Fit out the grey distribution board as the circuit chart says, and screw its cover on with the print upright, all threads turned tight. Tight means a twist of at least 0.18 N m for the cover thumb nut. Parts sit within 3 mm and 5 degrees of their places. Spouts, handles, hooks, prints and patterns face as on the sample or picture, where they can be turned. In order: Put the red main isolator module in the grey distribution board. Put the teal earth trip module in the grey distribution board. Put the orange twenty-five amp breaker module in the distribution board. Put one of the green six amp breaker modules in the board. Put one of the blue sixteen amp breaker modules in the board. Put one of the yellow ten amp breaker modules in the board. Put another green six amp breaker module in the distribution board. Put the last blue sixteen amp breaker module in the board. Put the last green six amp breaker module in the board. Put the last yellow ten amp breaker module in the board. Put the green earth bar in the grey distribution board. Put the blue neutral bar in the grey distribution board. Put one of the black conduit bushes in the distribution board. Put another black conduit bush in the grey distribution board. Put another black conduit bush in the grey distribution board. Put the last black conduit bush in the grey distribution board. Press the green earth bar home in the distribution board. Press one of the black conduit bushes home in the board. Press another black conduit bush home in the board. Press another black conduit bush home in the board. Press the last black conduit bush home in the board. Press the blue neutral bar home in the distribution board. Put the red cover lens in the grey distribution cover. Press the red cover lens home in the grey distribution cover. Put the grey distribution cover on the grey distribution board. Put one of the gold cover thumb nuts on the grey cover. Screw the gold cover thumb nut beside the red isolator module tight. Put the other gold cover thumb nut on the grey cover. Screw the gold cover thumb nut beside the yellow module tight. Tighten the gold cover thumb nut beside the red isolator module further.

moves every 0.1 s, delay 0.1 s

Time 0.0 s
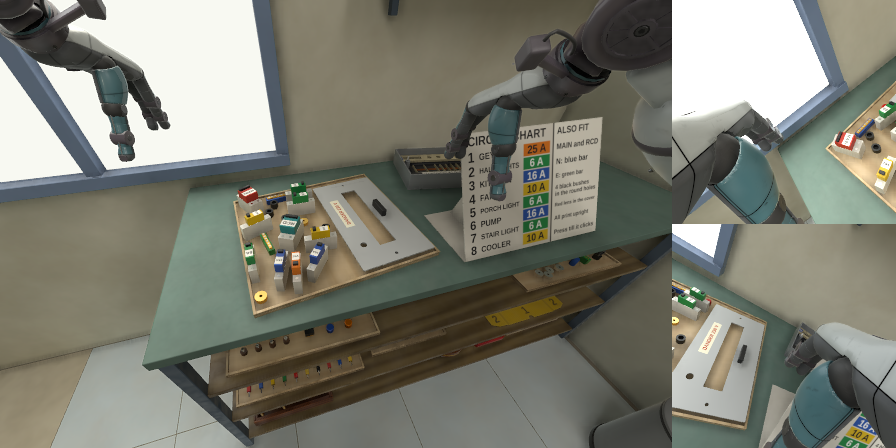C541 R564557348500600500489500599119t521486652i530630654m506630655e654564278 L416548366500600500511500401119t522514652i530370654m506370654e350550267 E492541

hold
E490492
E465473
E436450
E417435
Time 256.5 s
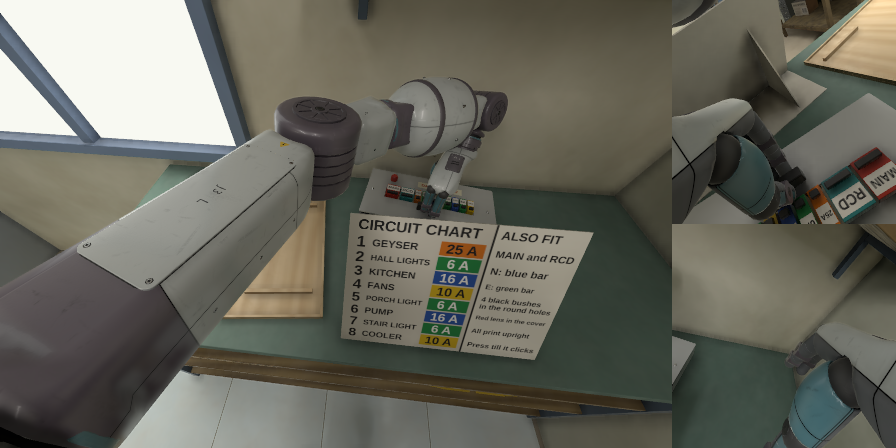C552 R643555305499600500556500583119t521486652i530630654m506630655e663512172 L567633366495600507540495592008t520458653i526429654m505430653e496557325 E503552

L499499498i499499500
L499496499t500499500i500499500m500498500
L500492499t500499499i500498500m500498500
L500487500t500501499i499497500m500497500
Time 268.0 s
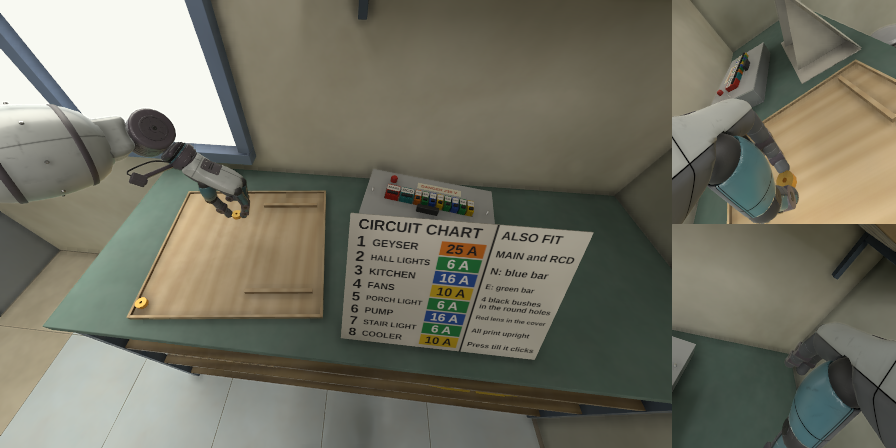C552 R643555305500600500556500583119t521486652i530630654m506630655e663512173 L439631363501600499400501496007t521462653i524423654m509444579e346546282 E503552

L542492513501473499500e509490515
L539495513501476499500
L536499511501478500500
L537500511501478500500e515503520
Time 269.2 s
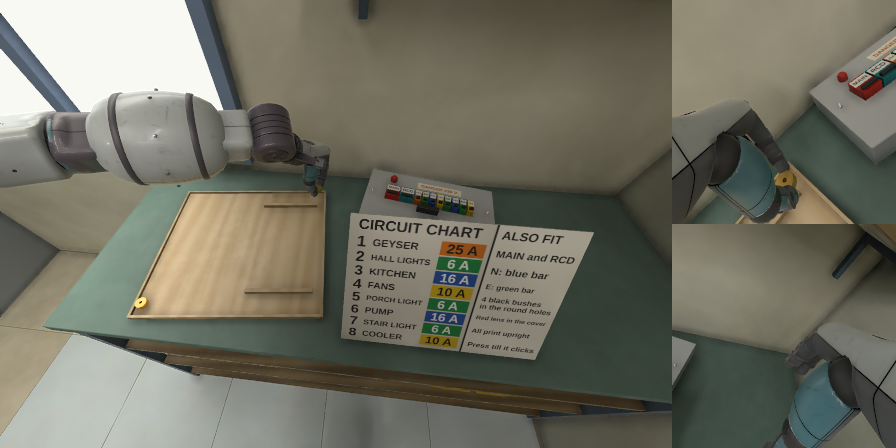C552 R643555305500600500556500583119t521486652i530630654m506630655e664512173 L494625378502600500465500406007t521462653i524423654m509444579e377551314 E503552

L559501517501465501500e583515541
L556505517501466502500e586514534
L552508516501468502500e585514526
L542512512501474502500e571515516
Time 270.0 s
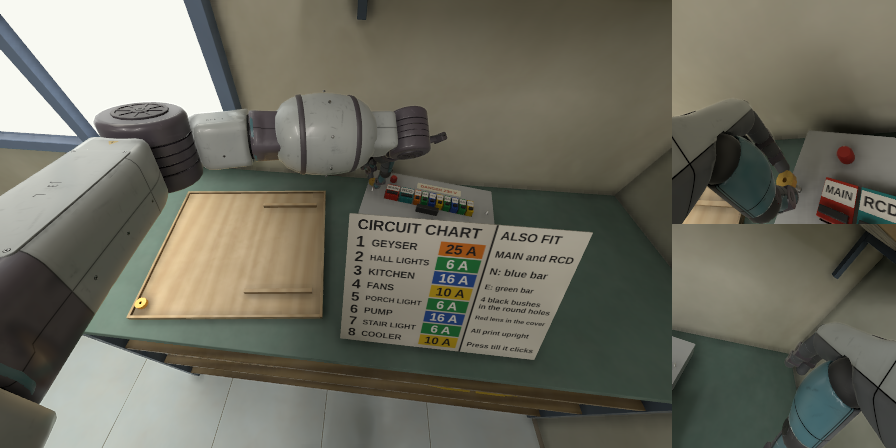C552 R643556305500600500556500583119t521486652i530630654m506630655e663512173 L532631390500600501544501410007t521462653i524423654m509444579e433562334 E503552

hold
L501500500501500500500
hold
Lt503485496
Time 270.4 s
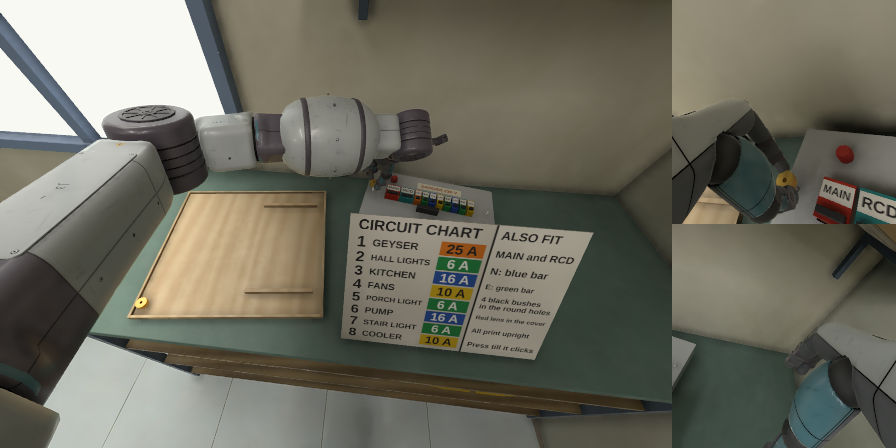C552 R643555305500600500556500583119t521486652i530630654m506630655e664512173 L533632390499600501545501411007t521462653i524423654m509444579e435563334 E503552

hold
L499501500
L500503500500500499500
L500504499
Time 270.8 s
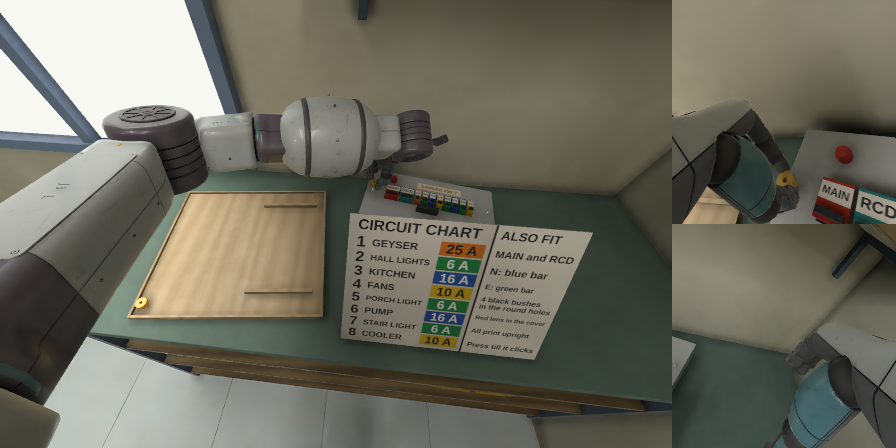C552 R643555305499600500556500583119t521486652i530630654m506630655e663512173 L533632390499600501545501411007t522462653i524423654m509444579e435563334 E503552

L500503500
L500504500
L500507500
L500508500
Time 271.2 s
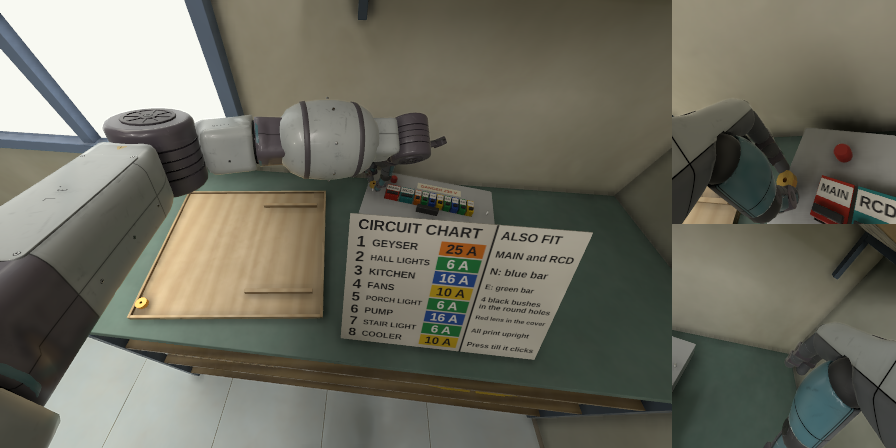C552 R643555305499600500556500583119t521486652i530630654m506630655e663512173 L533634390500600501545501411007t522462653i524423654m509444579e434564334 E503552

L500506500500501500500
L500503500500510500500
L500501499500522500500e478492499
L500501500500535500500
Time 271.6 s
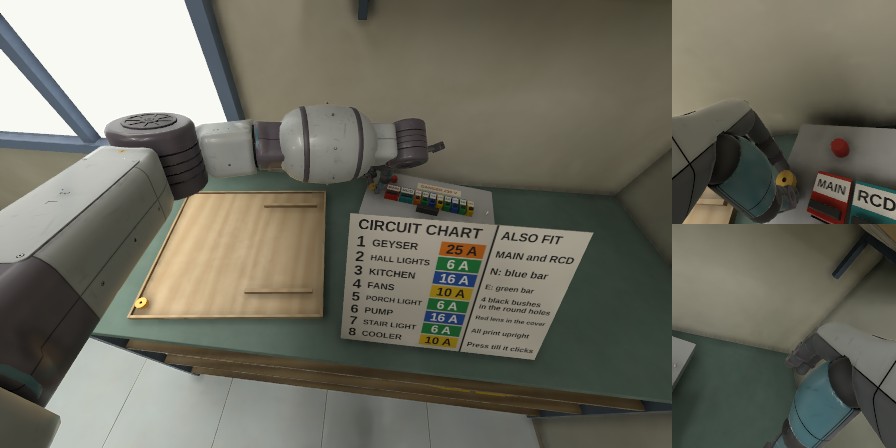C552 R643556305499600500556500583119t521486652i530630654m506630655e663512172 L532636390500600501539501408007t522462653i524423654m509444579e433565334 E503552

L500501500500543500500e459488494
L499501500500541499500
L500501500499532499500
L500501500499518499500e484495496
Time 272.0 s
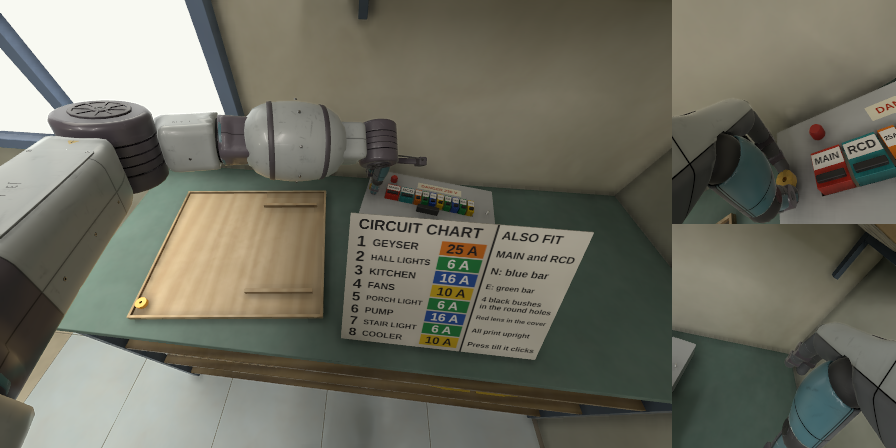C552 R643555305499600500556500583119t521486652i530630654m506630655e664512172 L533636390500600501484501401007t523461653i523422654m509444579e418560332 E503552

hold
L500501500500501499500
hold
Lt501488497i502512497
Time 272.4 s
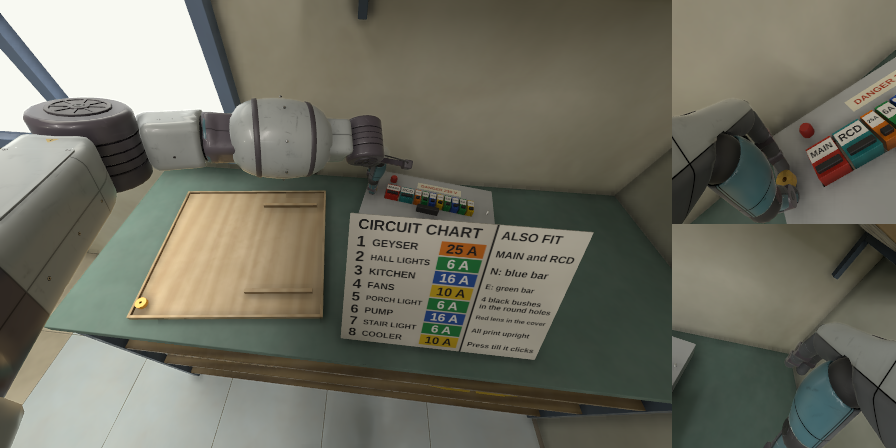C552 R643555305499600500556500583119t521486652i530630654m506630655e663512172 L532636390501600501468501405007t523461653i523422654m509444579e414559331 E503552

Lt500496499i500505499
Lt500501500i500499500
hold
Lt500501500
Li500499500
Lt500502500i499498500
Lt500502500
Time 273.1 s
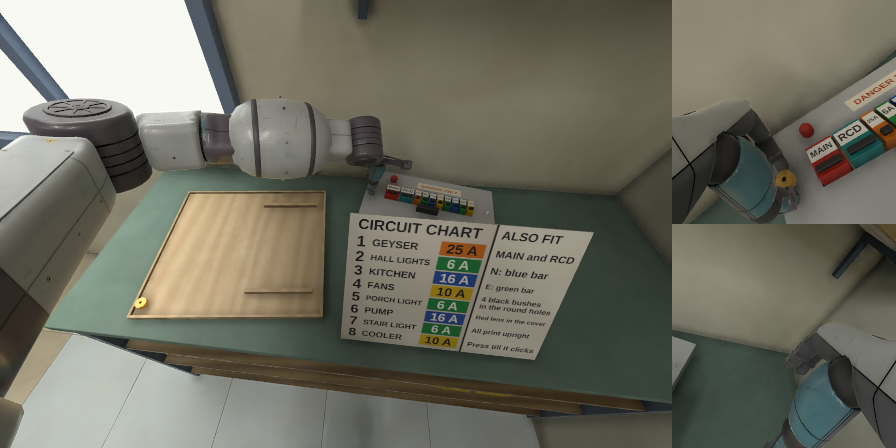C552 R643555305499600500556500583119t521486652i530630654m506630655e663512172 L532636390501600501468501405011t523464653i523419655m509444579e414559331 E503552

Li500499500
Lt500502500m500501506
Lt499502500i500499500m500500507
L500502499m500501504
L500505499501500499500m500502506
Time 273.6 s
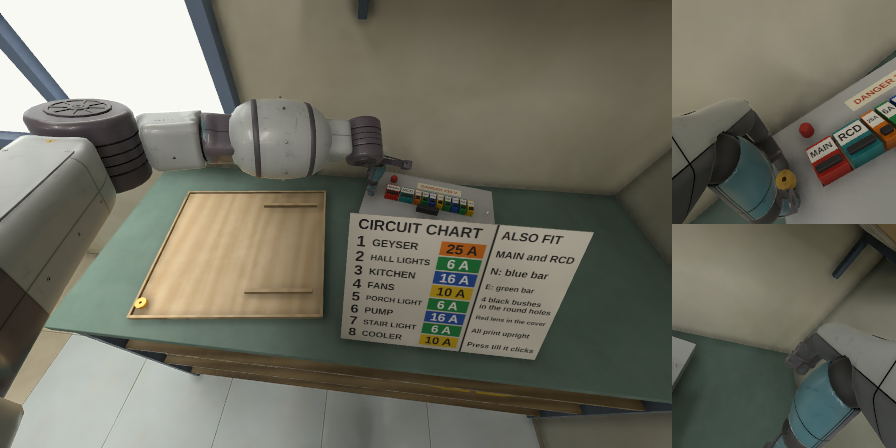C552 R643555305499600500556500583119t521486652i530630654m506630655e663512172 L532636390501600501469501405014t522466653i523418655m509445585e414559331 E503552

L500505499
L499504500501500500500m500501504
Lm500500503
Lm500499502
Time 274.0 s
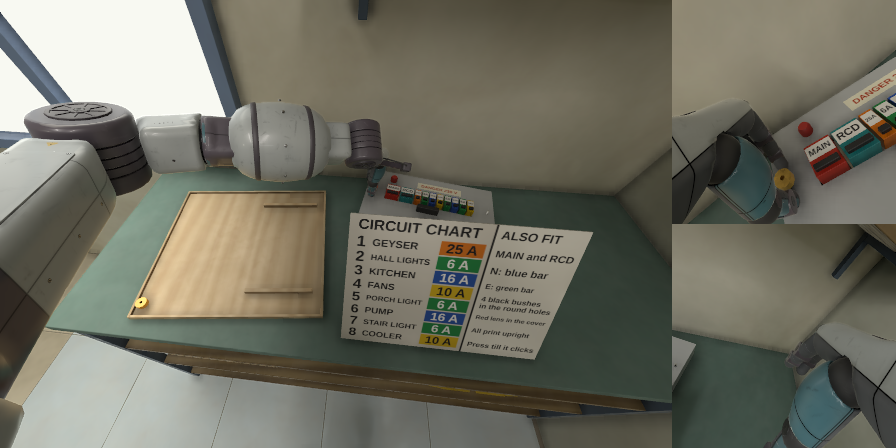C552 R643555305500600500556500583119t521486652i530630654m506630655e663512173 L533637389502600502468502405013t522466653i523417655m509447590e414560331 E503552

L500503500m500499502
L500500501
L499496502t500502501
L494495503
L488497503
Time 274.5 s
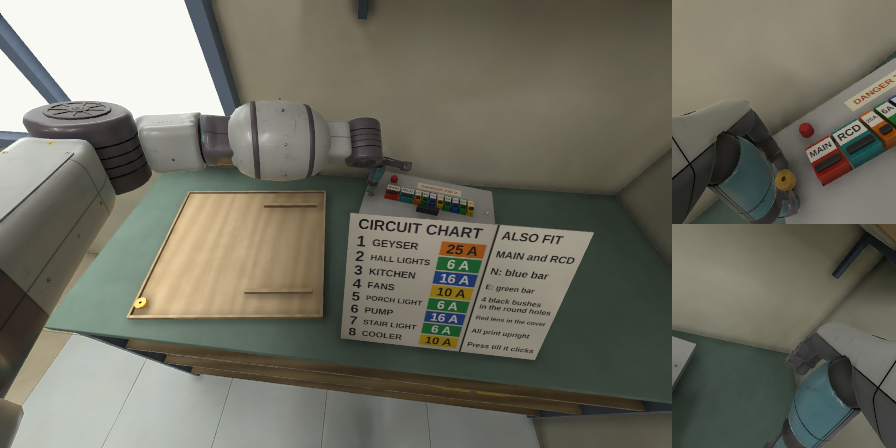C552 R643555305499600500556500583119t521486652i530630654m506630655e663512172 L532636389502600502468502405015t521467653i523417655m509446592e414560331 E503552

L486499498t500499500
L490500491e489497496
L509500487e504498502
L530500488e523502508
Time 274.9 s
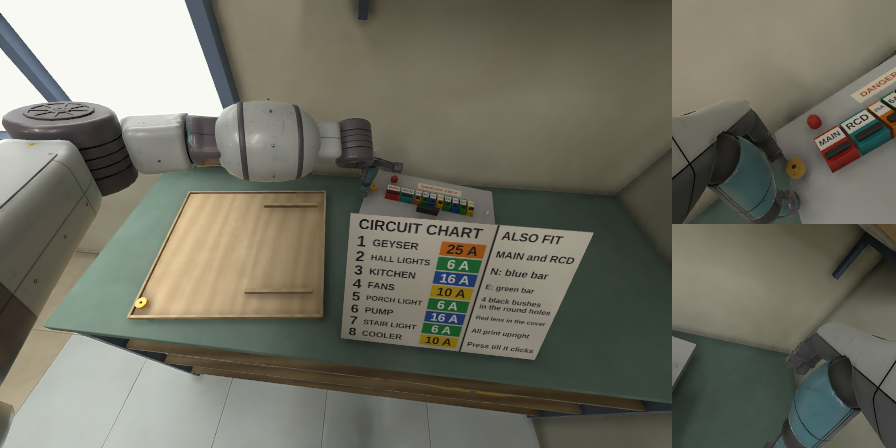C552 R643555305500600500556500583119t521486652i530630654m506630655e664512172 L528635388502600503469503405015t521467654i523417655m509446592e409559330 E503552

L533501502e529503509
L520500519i501509499e523500506
L492499524i500503500e500497500
L470501516i500501500e479497494
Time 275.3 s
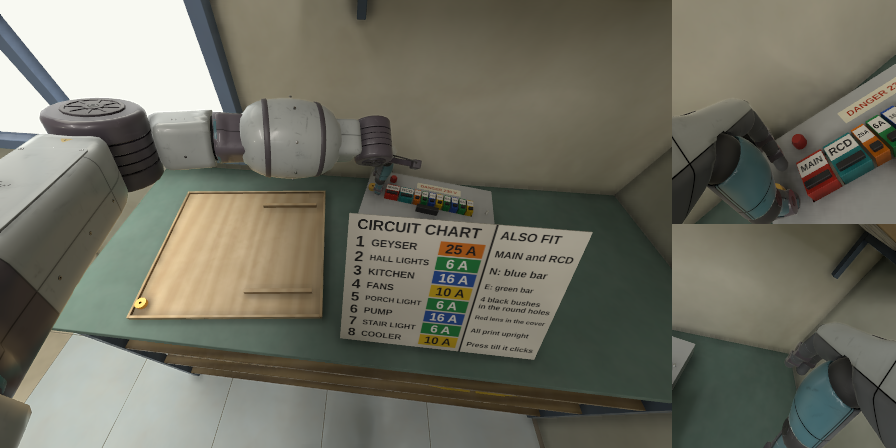C552 R643556305499600500556500583119t521486652i530630654m506630655e663512173 L537635391501600502468502405015t522467654i523418655m509446592e418560332 E503552

L466501498i500499500e471499491
L478501482t491493498e476500492
L508502477e498504499
L531501484t500499500e521504507
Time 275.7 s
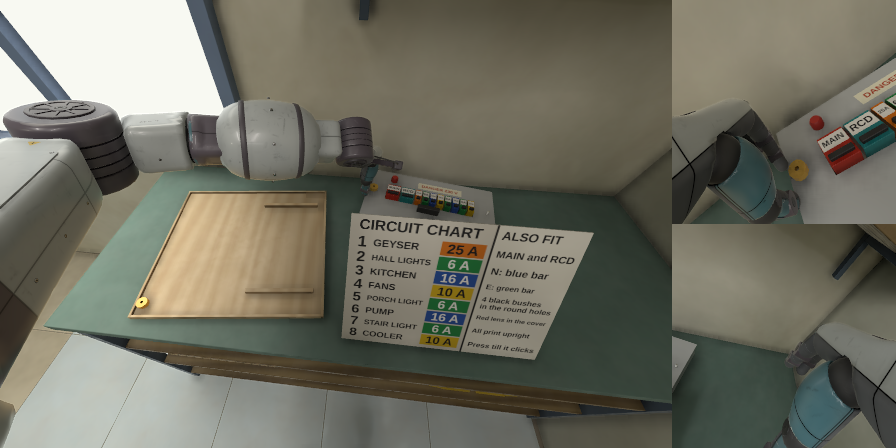C552 R644555305500600500556500583119t521486652i530630654m506630655e664512172 L528635388502600502469503405014t521467653i523417655m509446592e410559330 E503552

L534500502e528501509
L521500519i501508499e523499507
L492499524e500497500
L468500516i500501500e478497494
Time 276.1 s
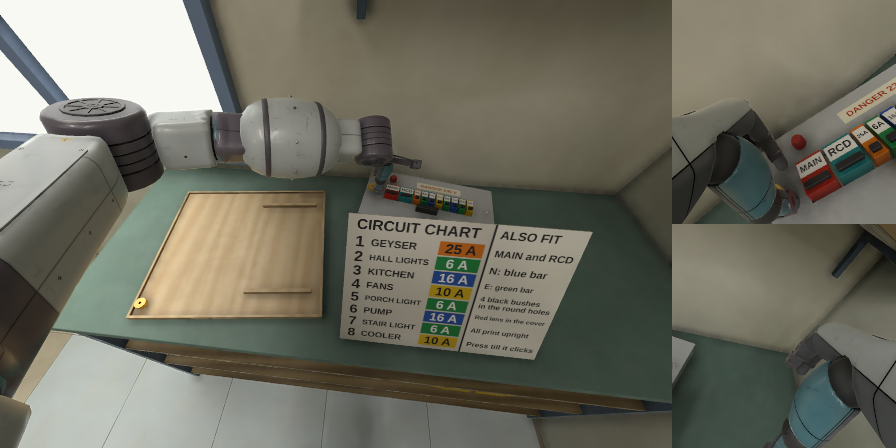C552 R643556305499600500556501583119t521486652i530630654m506630655e662512173 L537635391501600502468503405014t522467653i523417655m509446592e417559332 E503552

L466501498e471498491
L478502482t490493498e476501492
L508502477t496496499e499503499
L530501484t500499500e521504506
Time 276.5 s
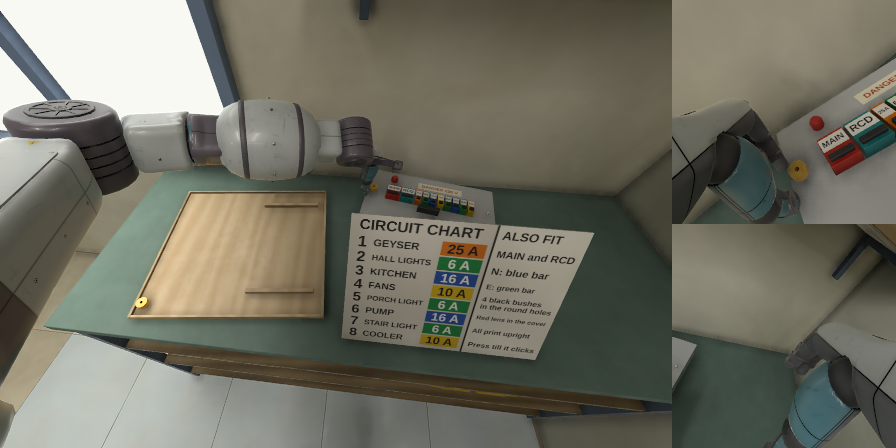C552 R644555305500600500556500583119t521486652i530630654m506630655e664512172 L528635388502600502469503405014t521467653i523417655m509446592e410559330 E503552

L534499502e529501509
L521501518e523500507
L492499524e500498501
L469499517e478496494
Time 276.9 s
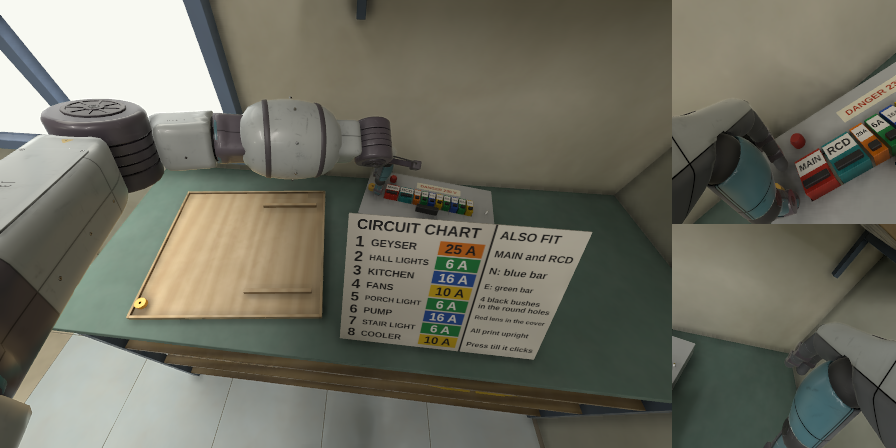C552 R643556305499600500556501583119t521486652i530630654m506630655e662512173 L537636391501600502468502405014t521467653i523417655m509446592e417560332 E503552

L466500498
L477500482t490494499
L508503476t496496499
L531501484t499499500e522502507
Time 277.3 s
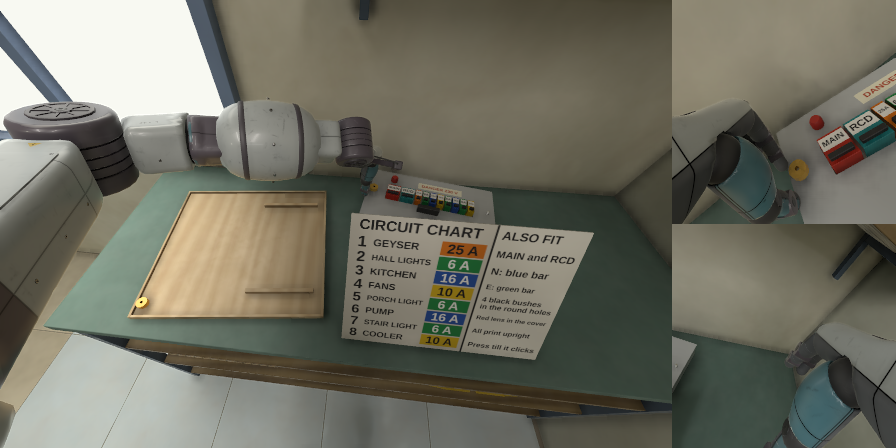C552 R644555305500600500556500583119t521486652i530630654m506630655e664512172 L528636388502600502469503405015t521467654i523417655m509446592e410559330 E503552

L535500502t501500500e529499510
L521500519i501508499e523499507
L492499524e500497500
L469498517e478496494
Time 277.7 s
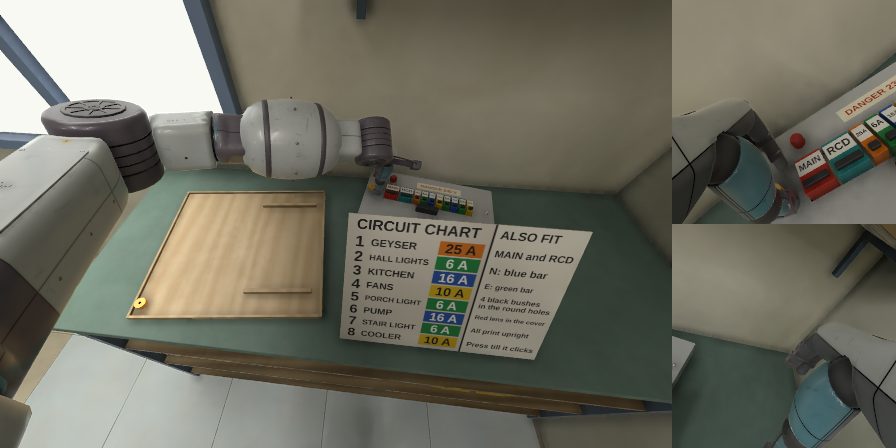C552 R643556305499600500556501583119t521486652i530630654m506630655e662512173 L537636391501600502468502405014t522467654i523417655m509446592e417560332 E503552

L466501497i500499500e471499491
L478501482t491492498i500499500e475500492
L508501477e499502499
L531502484t500499500e521504506
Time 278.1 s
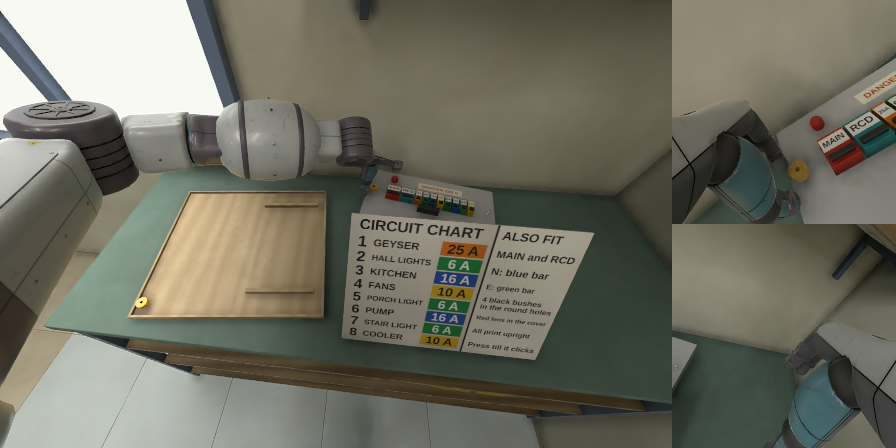C552 R644555305500600500556500583119t521486652i530630654m506630655e664512172 L528635388502600502469503405015t521467653i523417655m509446592e410559330 E503552

L534500502e529501509
L520501518i501508499e522500507
L492499524i500503499e500498501
L469499517i500501500e479497494
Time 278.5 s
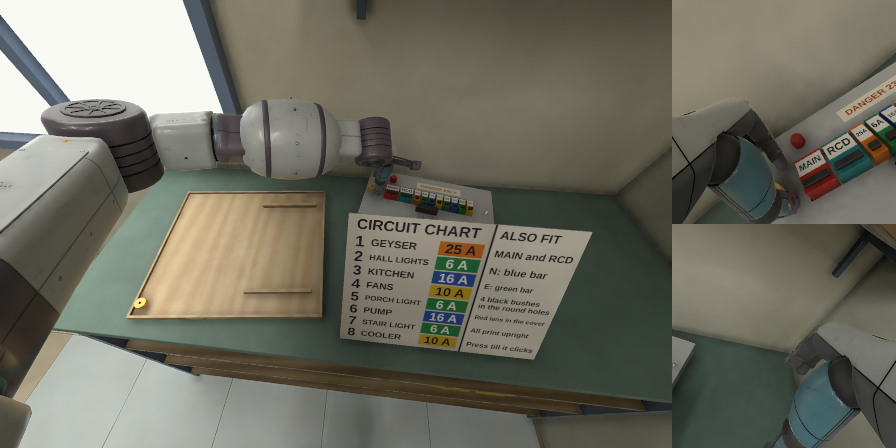C552 R643556305499600500556501583119t521486652i530630654m506630655e662512173 L537636391501600502468502405015t521467653i523417655m509446592e417560332 E503552

L466500498e471498491
L478500482t490493498e475499492
L508502476e499503499
L531501484t500499500e521504506
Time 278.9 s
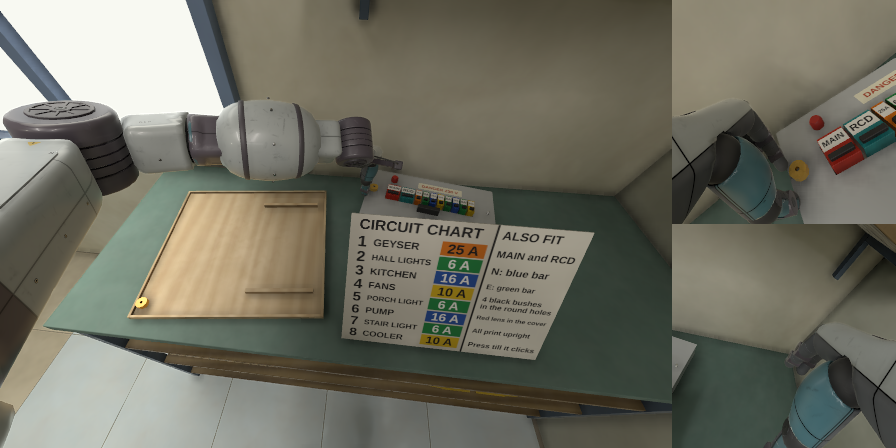C552 R644555305500600500556500583119t521486652i530630654m506630655e664512172 L528635388502600502469503405015t521467653i523417655m509446592e410559330 E503552

L534500502e529502509
L521501518i501508498e523500507
L492499524i500502499e500497501
L469499517e478496494
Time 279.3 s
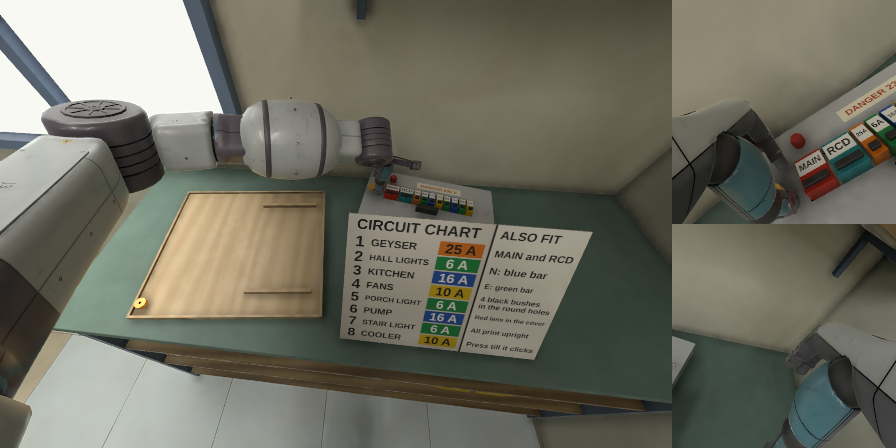C552 R643556305499600500556501583119t521486652i530630654m506630655e662512173 L537636391501600502468502405014t521467653i523418655m509446592e417560332 E503552

L466501498e471499491
L477501482t490494498e475500491
L507503476t496496499e498504499
L531501484t499499500m500500501e522503507
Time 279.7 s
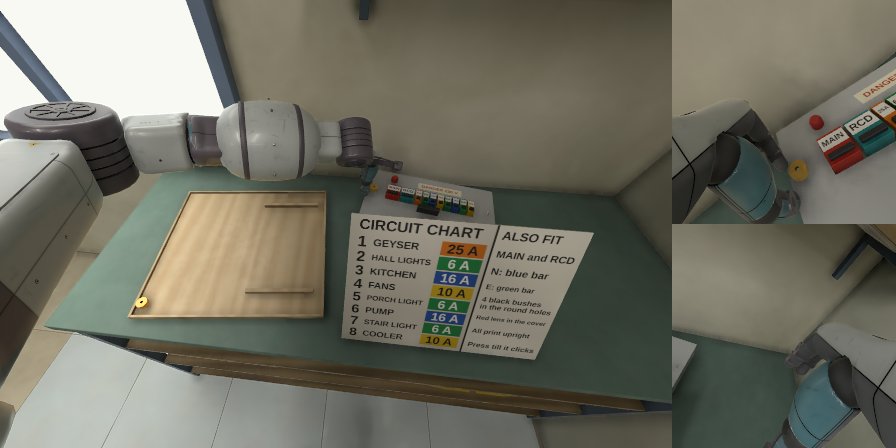C552 R644555305500600500556500583119t521486652i530630654m506630655e664512172 L528636388502600502469503405014t521467653i523417654m509446592e410559330 E503552

L535500502
L521501519t501500500i501508499
L492500524
L469499516i500501500e478496494
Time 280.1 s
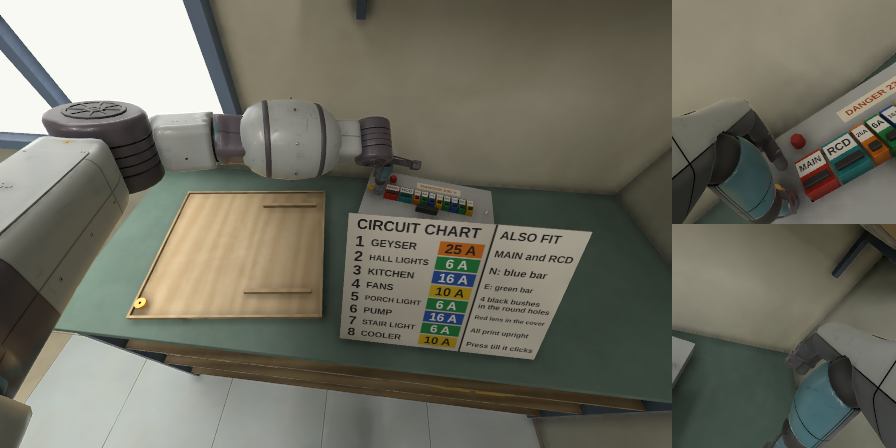C552 R643556305499600500556501583119t521486652i530630654m506630655e662512173 L537636391501600502468502405014t521467653i523417655m509446593e417560332 E503552

L466499498i500499500e471495492
L478500482t491493499e476498492
L508502477t497496499e499503499
L531500485t500499500e521504506
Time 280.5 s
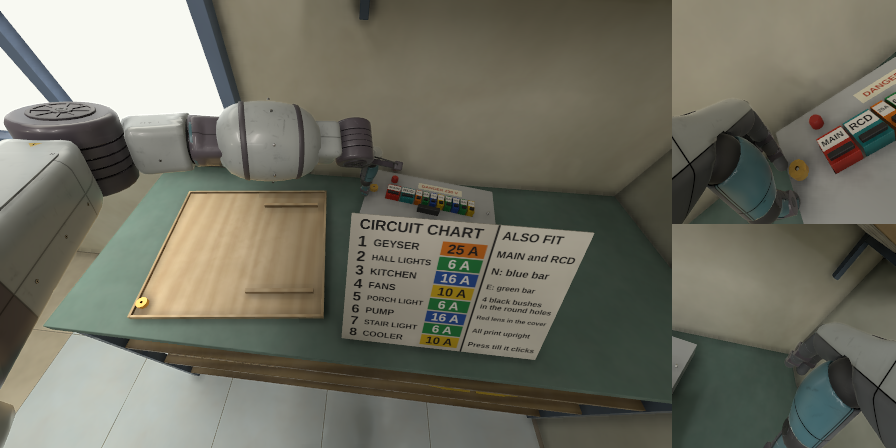C552 R644555305500600500556500583119t521486652i530630654m506630655e664512172 L528636388502600502469503405015t521467653i523417655m509446593e410559330 E503552

L534501502t501500500e529502509
L520501519i501508499e523500507
L492499524i500503500e500497501
L469499517i500501500e479496494
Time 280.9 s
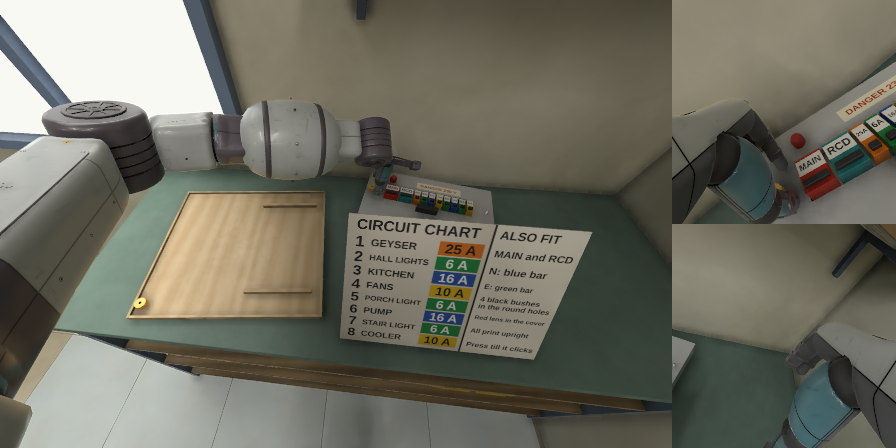C552 R643556305499600500556501583119t521486652i530630654m506630655e662512173 L537636391501600502468502405014t522467653i523417654m509446593e417560332 E503552

L466500498e471498491
L477501482t490494499e475500492
L507503476t496496499e499504499
L531500485t499499500e521504506
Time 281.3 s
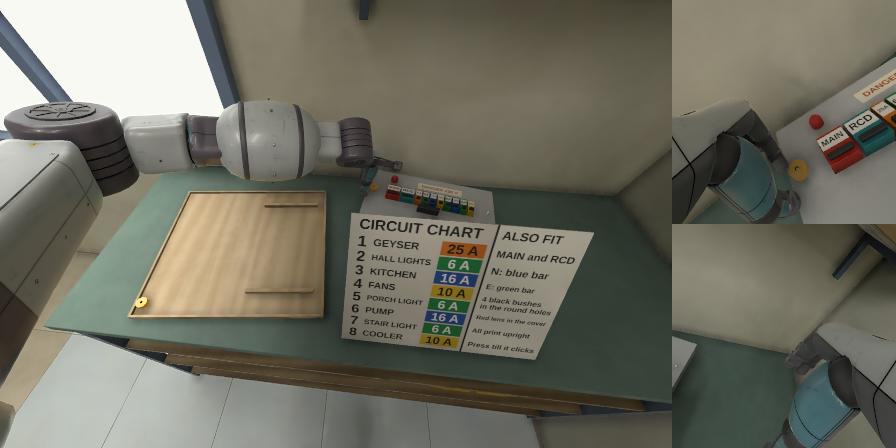C552 R643555305500600500556500583119t521486652i530630654m506630655e664512172 L528636388502600502469503405015t521467653i523417655m509446593e410559330 E503552

L535499502e529501509
L521501518t501500500i501507499e523500507
L492499524e500497501
L470499517i500501500e479498494
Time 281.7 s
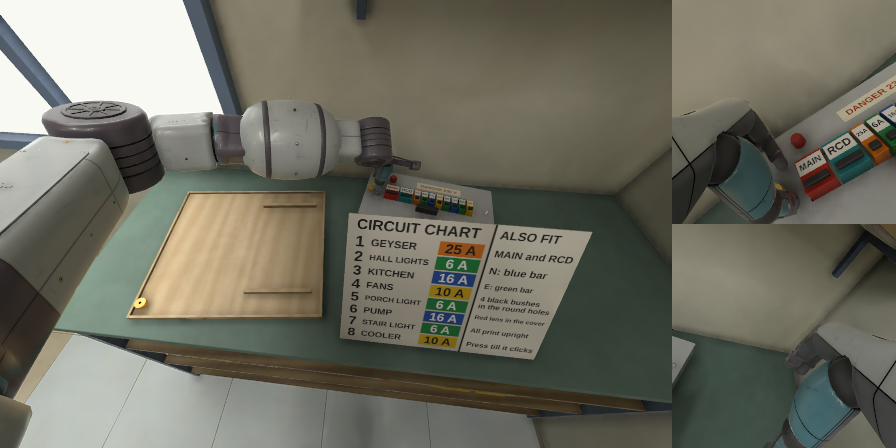C552 R643556305499600500556501583119t521486652i530630654m506630655e662512173 L537636391501600502468502405015t522467653i523417655m509446593e417560332 E503552

L471500503i500499500e477499493
L484501493t490494499i500499500e485499495
L503503489t494494499e498501499
L513502492t499498500
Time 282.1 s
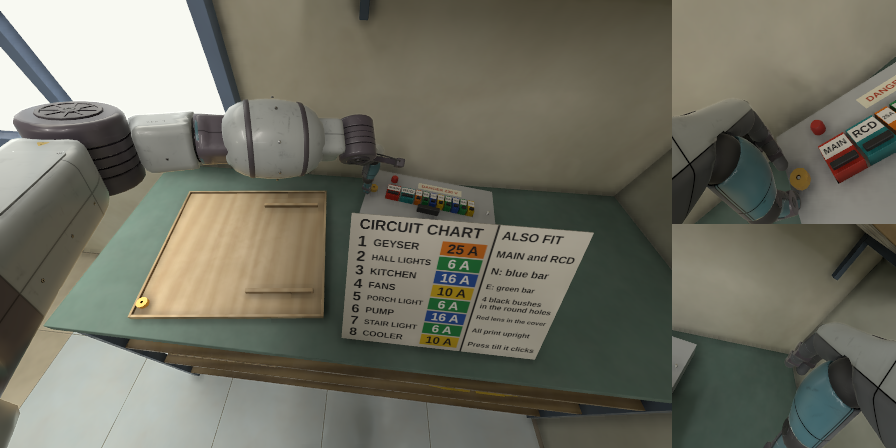C552 R644555305500600500556500583119t521486652i530630654m506630655e664512172 L530636391502600502469503405015t521467653i523417655m509446593e412560330 E503552

L512500496t501500500
hold
hold
hold
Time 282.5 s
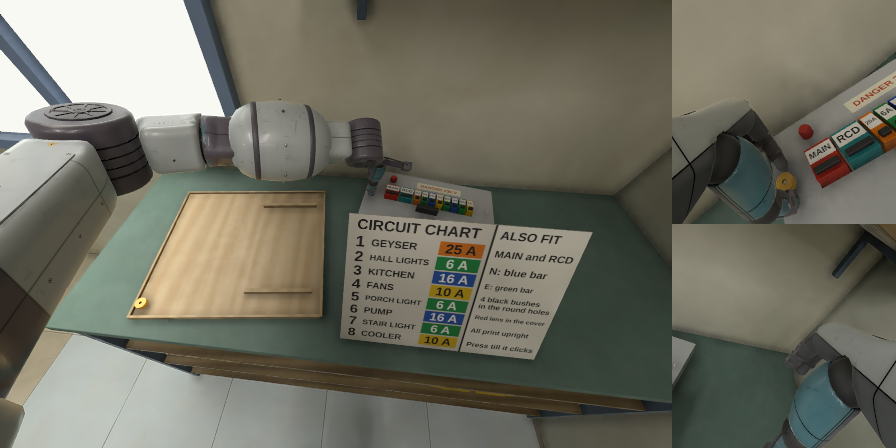C552 R643556305499600500556500583119t521486652i530630654m506630655e663512173 L532636390501600502468503405014t521466653i523417655m509446593e413560331 E503552

hold
hold
hold
L501500500
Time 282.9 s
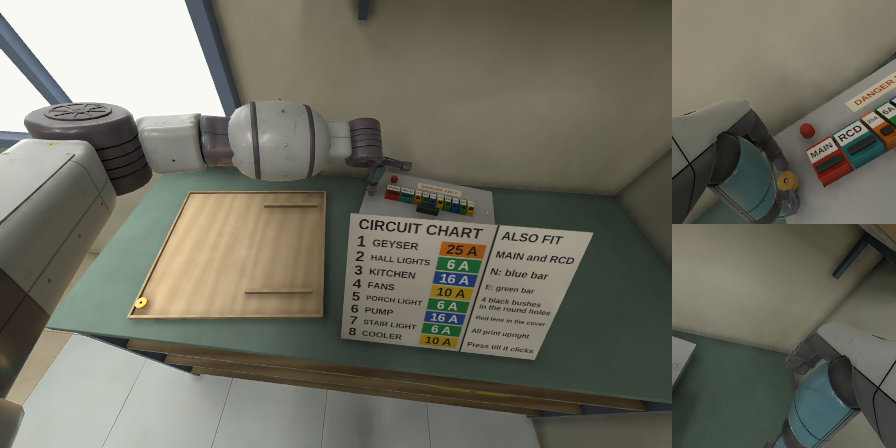C552 R643555305500600500556500583119t521486652i530630654m506630655e663512172 L532636390502600502468503405014t521467653i523417655m509446593e414560331 E503552

hold
hold
hold
hold
L493500502
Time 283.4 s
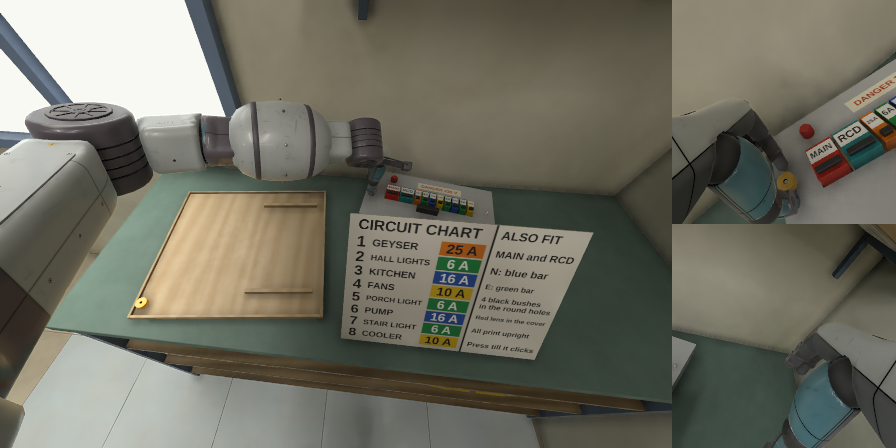C552 R643555305500600500556500583119t521486652i530630654m506630655e663512173 L533636390502600502468503405014t522467653i523417655m509446593e414560331 E503552

L486500502
L485500497
L492500490
L512500486e505500502
